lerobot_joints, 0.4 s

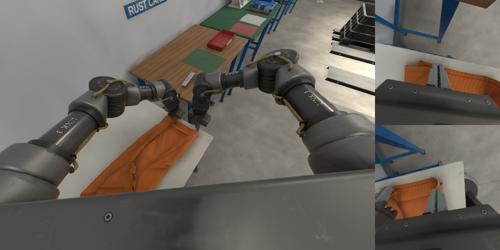R joints 83 11 -112 89 -66 -7 26, 500 -99 96, 0 0 -100, -63 -78 0, 3. L joints 75 -3 -115 54 -50 -6 -69, 615 16 41, 21 -11 -97, -63 -78 -5, 3. Torso joints 852. Base. Head -5 58. Camera 119 -6 733, 53 -5 -85, -9 -100 0
{"right_j1.pos": 82.8, "right_j2.pos": 11.0, "right_j3.pos": -112.2, "right_j4.pos": 88.6, "right_j5.pos": -66.2, "right_j6.pos": -6.6, "right_j7.pos": 26.4, "right_grip.pos": 2, "left_j1.pos": 75.3, "left_j2.pos": -2.8, "left_j3.pos": -115.3, "left_j4.pos": 54.2, "left_j5.pos": -49.7, "left_j6.pos": -5.8, "left_j7.pos": -68.9, "left_grip.pos": 3, "t1.pos": 851.5, "forward.pos": 0.0, "left.pos": 0.0, "turn_left.pos": 0.0, "pan.pos": -5.0, "tilt.pos": 58.0}

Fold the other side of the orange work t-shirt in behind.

{"right_j1.pos": 82.8, "right_j2.pos": 11.0, "right_j3.pos": -112.2, "right_j4.pos": 88.6, "right_j5.pos": -66.2, "right_j6.pos": -6.6, "right_j7.pos": 26.4, "right_grip.pos": 4, "left_j1.pos": 74.9, "left_j2.pos": -3.0, "left_j3.pos": -115.4, "left_j4.pos": 53.9, "left_j5.pos": -49.4, "left_j6.pos": -5.9, "left_j7.pos": -68.9, "left_grip.pos": 2, "t1.pos": 851.5, "forward.pos": -0.1, "left.pos": 0.0, "turn_left.pos": 0.0, "pan.pos": -5.0, "tilt.pos": 58.0}
